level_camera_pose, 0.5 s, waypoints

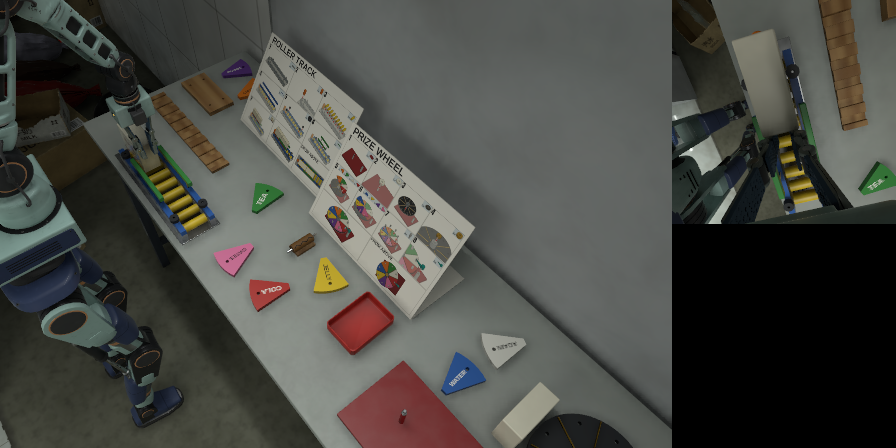R -507 1089 1056, 0 100 0, 79 0 62, 20. Base. Camera 1223, 1 80 59, 100 -1 0
R373772514500600500579500562020 B500500500

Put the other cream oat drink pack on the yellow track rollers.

R375762513500600500579500562020
